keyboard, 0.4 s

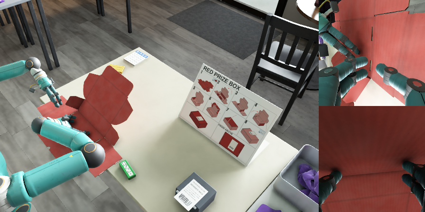R -374 1092 920, 46 68 57, -73 -7 68, 99, tips 0 -59 145, 12 57 147, -12 58 147. L -504 1062 1041, 52 62 -58, -42 78 47, 13, tips 0 15 145, 12 -15 147, -12 -14 147. Base. Camera 1913, 1 72 70, 100 -2 0

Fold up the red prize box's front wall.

R> a17 r35 s15 k2 q4 l1 x11 thumb 0 -2 0 index 0 2 0
